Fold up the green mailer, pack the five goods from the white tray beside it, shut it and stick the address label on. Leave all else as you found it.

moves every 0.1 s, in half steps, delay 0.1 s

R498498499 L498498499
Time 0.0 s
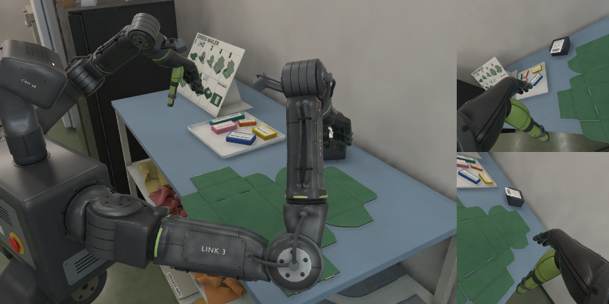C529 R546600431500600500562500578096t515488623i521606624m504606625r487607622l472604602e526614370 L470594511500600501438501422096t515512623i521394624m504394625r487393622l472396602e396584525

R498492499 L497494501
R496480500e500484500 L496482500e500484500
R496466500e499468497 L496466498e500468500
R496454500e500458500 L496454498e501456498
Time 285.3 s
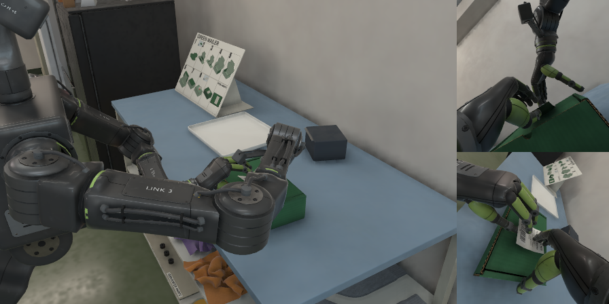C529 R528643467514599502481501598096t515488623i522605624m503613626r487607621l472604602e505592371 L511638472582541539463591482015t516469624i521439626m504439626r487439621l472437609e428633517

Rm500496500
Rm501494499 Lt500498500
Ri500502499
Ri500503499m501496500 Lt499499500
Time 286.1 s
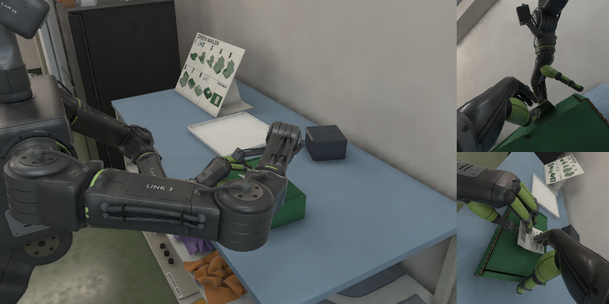C529 R527643467514599500482502598096t515488623i521607624m504606625r487607621l472604602e505591371 L511638472582541539463591482012t516466624i521439626m504439626r487439621l472437609e428633517

R497502501i500499500m500500501 L500498500498500504500t499502500i500499500m500499500r500499500l500499500
R497508501 L499496502493500515500
R498516499i500501500m499500501 L499494502489502524500t499502500
R496524498 L501496503487502529500
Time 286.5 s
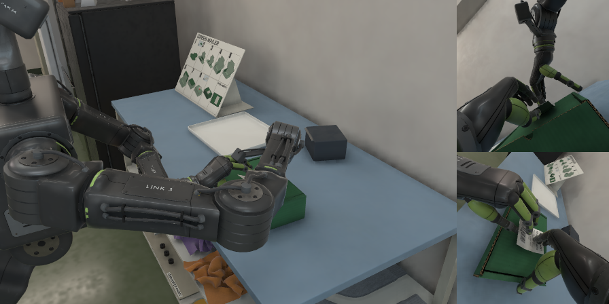C529 R527644467514599502481501598096t515488623i521604625m504605625r487607621l472604602e505592371 L511638472578550537455587479015t515469624i521439626m504438626r487438621l472436609e428633518

R497530497i501503499m499501500 L503496503486502531500
R499530497m499502501 L503498503486502531500e510486507
L503498503487502529500
R498526499 L505498504487500529500
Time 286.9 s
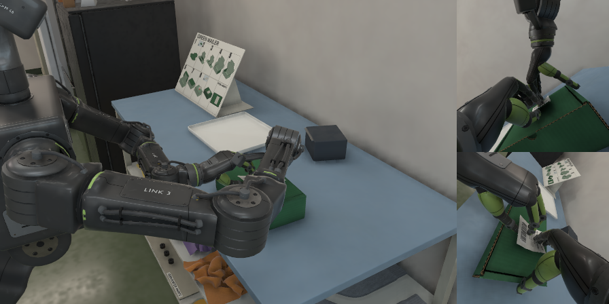C529 R527644467514599505481498598096t515488623i521607624m504606624r487607621l472604602e504593370 L511639472565570530436572471016t515469624i521438626m504438626r487438621l472436609e429630519

L503498503486500527500
Rm500502502 L497500501
L492500499498500505500
Ri501499500 L490500498
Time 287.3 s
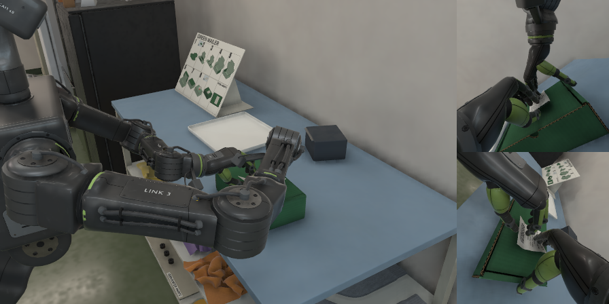C529 R527644467515599505481498598096t515488623i521607624m504606624r487607621l472604602e504594370 L511639472556579525428561467016t515469624i521438626m504438626r487438621l472436609e430630518

Rm500502502 L494498499
Ri500499500
Rm501502502 L498500504
Rm501503502
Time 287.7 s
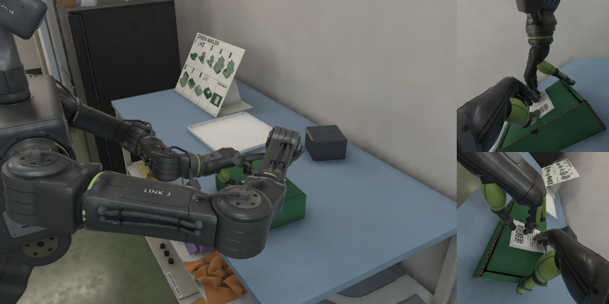C529 R527644467515599505482498598096t515488623i522606624m503606625r487607621l472604602e504594370 L510639471556579526428561467016t515469624i521438626m504438626r487438621l472436609e430630518

hold
Rm501503502
hold
hold
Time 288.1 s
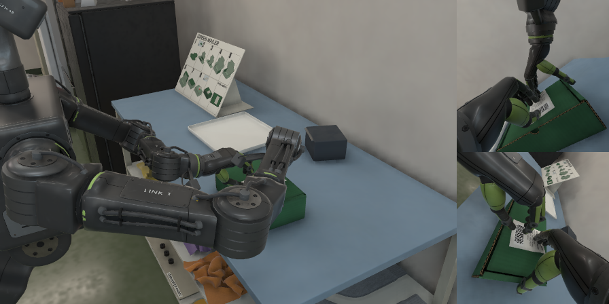C529 R528644467515599505482497598096t515488623i521606624m503606626r487607621l472604602e504594370 L510639471556579526428561467016t515469624i521438626m504438626r487438621l472436609e430630518

Rm502503501
hold
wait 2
R496502500 L480472524e493486525
R499480497486500502500 L460448550t500505501i500494500m500494500r500494500l500494500e480476550
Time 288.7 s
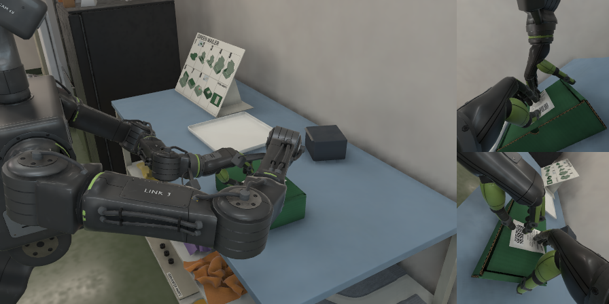C529 R528644466514599504482498598096t515488623i521606624m503608626r487607621l472604602e504593370 L508637473556579525428561467016t515469624i521438626m504438626r487438621l472436609e429629520

R521474496481500503500m502501500 L450450572501500498500t500517500i500482499m500486499r500482500l499483500e458474569
R544480489480502500500m500499499 L447464584500502496500t501528500i500473500m500474500r500475501l498476500e435476578
R532506488487502501500m499498499 L450478592500504491500t500528500i500472500m500477501r501478501l499477498e410474585
R511526494m499498499 L453486595498506486500m500481500r500483500l502486497e390468585
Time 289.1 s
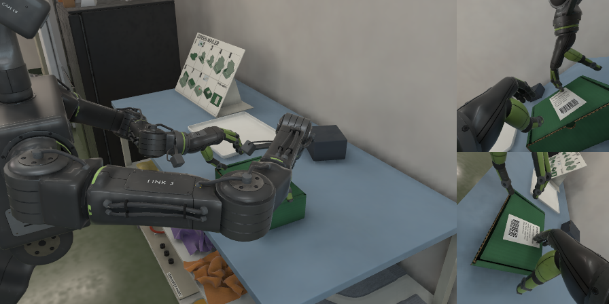C529 R534641465513599494483509598096t515488623i521606624m505608626r487607621l472604602e505589374 L499629488558578525429563468056t515489625i521417626m504419626r487417622l471415610e421625532

R499522497 L457490597497508483500m500489499r500489499l502494498e376458581
R499516497 L459494598497508483500r500494499l501496499e369452569
R499498497 L462494599497508481500e369442553
R497484501m499498501 L463494597499508482500l500498499
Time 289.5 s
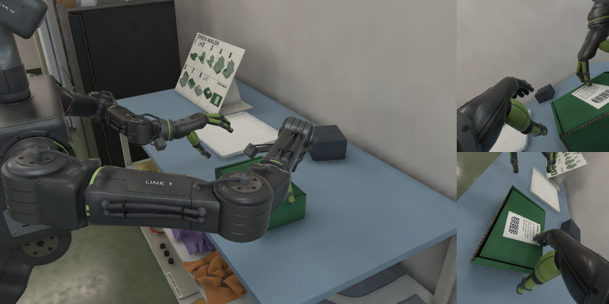C529 R534642465513599494483508598096t515488623i521606624m504608624r487607621l472604602e505590375 L489627511570569519437572471083t514502625i521404626m504404625r488404621l473405607e388613551

R487482520m499498501 L468494578499506487500
R473488541m500499500 L476494555498504490500
R467496549 L485496528499502493500
R470500548
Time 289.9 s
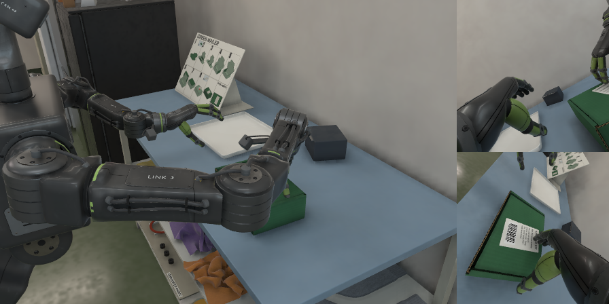C529 R530641472513599492483510598096t515488623i521606624m504606625r487607621l472604602e505589381 L484626524576563516442577473083t514502625i521404626m504404625r488404621l473405607e372604555

R483516529e498502523
R494530508
R499522497
R499516493m500502501
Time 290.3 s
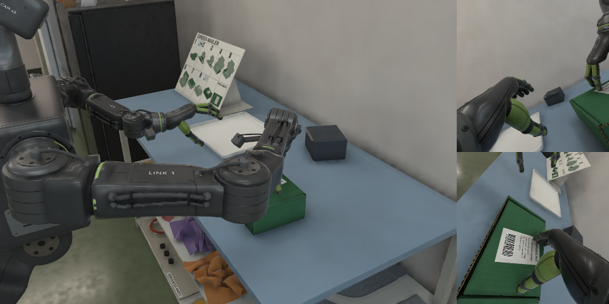C529 R527643476514599494483508598096t515488623i521606624m504605624r487607621l472604602e505590384 L484626524576563516442577473083t514502625i521404626m504404625r488404621l473405607e372605555

R499498493496500500500
R494482493m500502502
R468482479
R436490461
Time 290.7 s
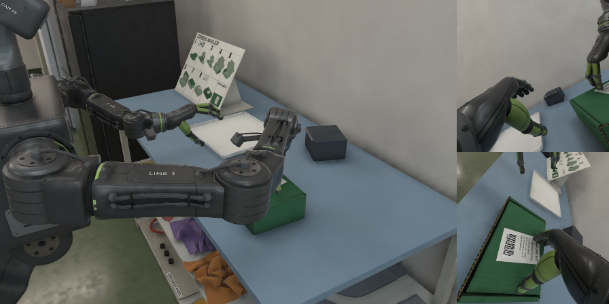C529 R525641475513599493483510598096t515488623i521606624m504607626r487607621l472604602e505588382 L485626524576563516442577472083t514502625i521404626m504404625r488404621l473405607e372605555

R422498450m500499499e499488438
R426502454m500499499
R456518472
R483532490
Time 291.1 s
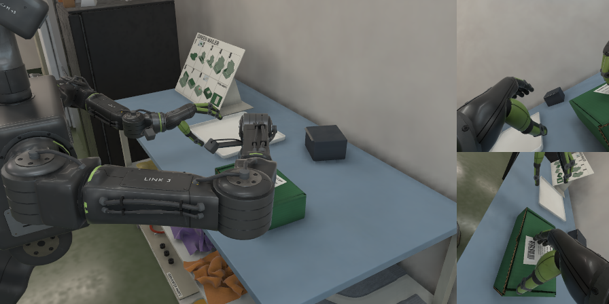C529 R512641466514599493483510598096t515488623i521606624m504606625r488607621l472604602e505587372 L484626524576563516442577473083t514502625i521404626m504404625r488404621l473405607e372605555

R496524498
R499514497
R500498496m501503501
R505482494
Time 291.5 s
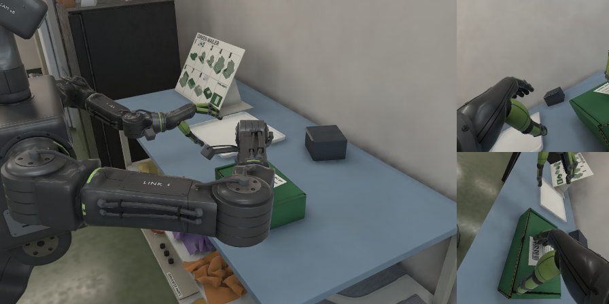C529 R511643466514599494483508598096t515488623i521606624m503605625r488607621l472604602e505588370 L484626524576563516442577473083t514502625i521404626m504404625r488404621l473405607e372605555

R525480483m502503501
R542490470m500500501
R533514475m500499500
R511528490
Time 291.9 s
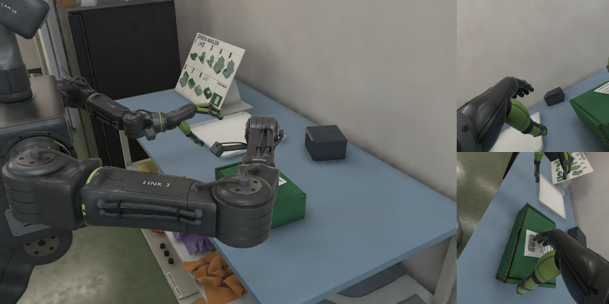C529 R517642462513599493483510598096t515488623i521606624m504607626r487607621l472604602e505588368 L484626524576563516442577473083t514502625i521404626m504404625r488404621l473405607e372605555

R501522498
R500514496
R500498496
R500482491
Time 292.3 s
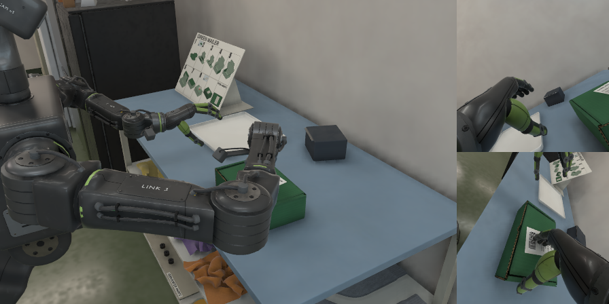C529 R517643462514599495483508598096t515488623i521606624m504606624r488607621l472604602e504589367 L484626524576563516442577473083t514502625i521404626m504404625r488404621l473405607e372605555

R500482470e497482477
R500492450
R499514458
R499528482
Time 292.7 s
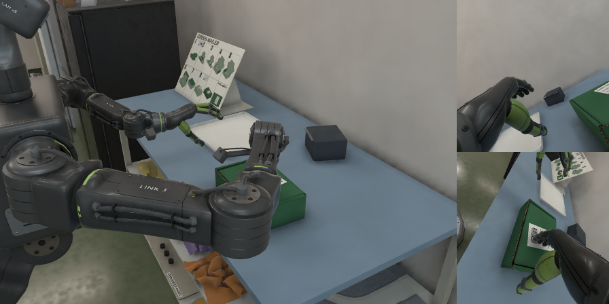C529 R518642455514599493483510598096t515488623i521606624m504606625r487607621l472604602e503588361 L484626524576563516442577473083t514502625i521404626m504404625r488404621l473405607e372605555

R499522497
hold
R499516497
hold
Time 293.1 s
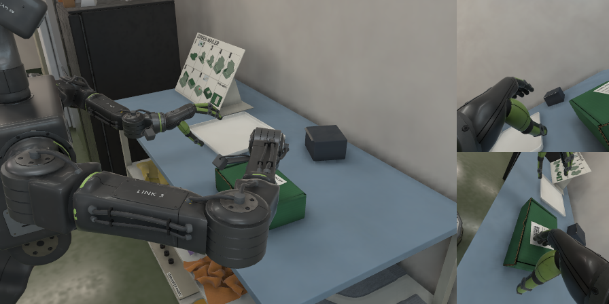C529 R518643455514599495483507598096t515488623i521606624m504605624r488607621l472604602e503589360 L484626524576563516442577473083t514502625i521404626m504404625r488404621l473405607e372605555

hold
Rm500502502
hold
Rm500503502 L501498498
L502498496
hold
Rm499504501
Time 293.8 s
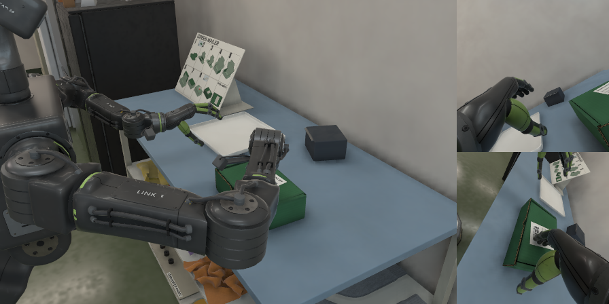C529 R518643455514599496483507598096t515488623i521606624m504605625r488607621l472604602e503589360 L484626523576563516442577473083t514502625i521404626m504404625r488404621l473405607e373605555

hold
hold
R501492498m500505500
R502466495
R509436480496502500500
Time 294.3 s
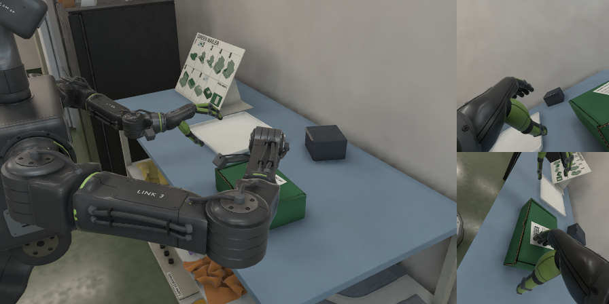C529 R518642454513599494483508598096t515488623i521606624m504608626r488607621l472604602e503589360 L484626523576563516442577473083t514502625i521404626m504404625r488404621l473405607e373605554

R512424457500506500500m500498499
R504434447504516502500e485468450
R495452447507526503500
R490470454509532504500m500499500
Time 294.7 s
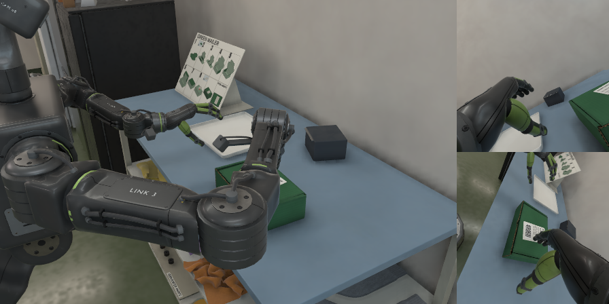C529 R519628446512599494491507599096t515488623i521606624m504607625r488607621l472604602e501583353 L484626523576563516442577473083t514502625i521404626m504404625r488404621l473405607e373605555

R487480461511532505500
R485484465511532505500
R485486465511530505500
R487488470507526503500
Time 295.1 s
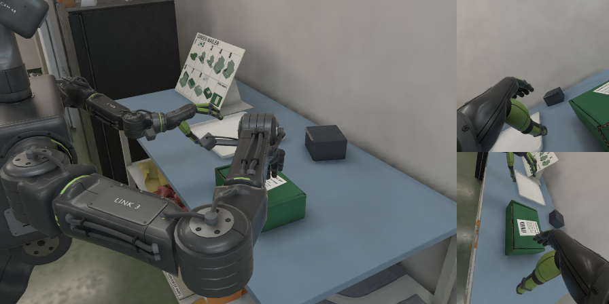C529 R517624438508600500515499599096t515488623i521606624m504607625r488607621l472604602e496581341 L484626523576563516442577473083t514502625i521404626m504404625r488404621l473405607e373605554

R490492478505518502500
R494494489503510503500
R497498497
R500498500500500500500
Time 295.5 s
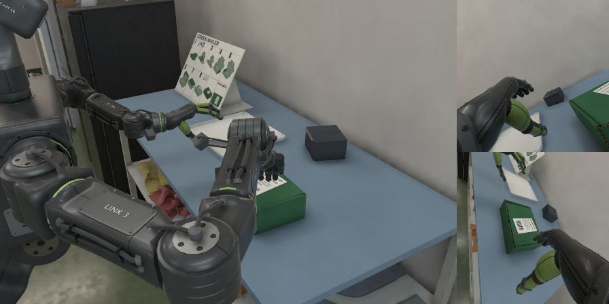C529 R515623434506600503526496596096t515488623i521606624m504607625r487607621l472604602e492581335 L484626523576563516442577473083t514502625i521404626m504404625r488404621l473405607e373605555

hold
hold
hold
hold
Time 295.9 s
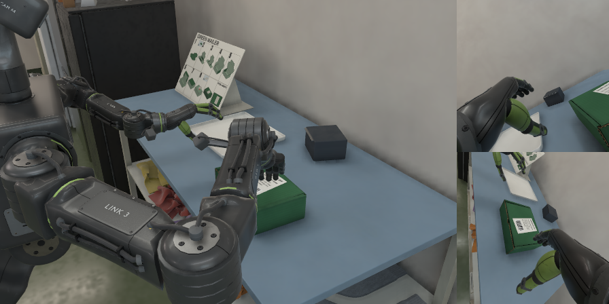C529 R515623434506600503526496596096t515488623i521606624m504607625r487607621l472604602e492581335 L484626523576563516442577473083t514502625i521404626m504404625r488404621l473405607e373605554

hold
hold
hold
hold
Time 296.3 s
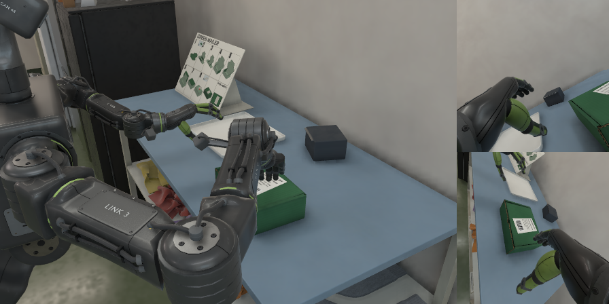C529 R515623434506600503526496596096t515488623i521606624m504607625r488607621l472604602e492581335 L484626523576563516442577473083t514502625i521404626m504404625r488404621l473405607e373605554

done
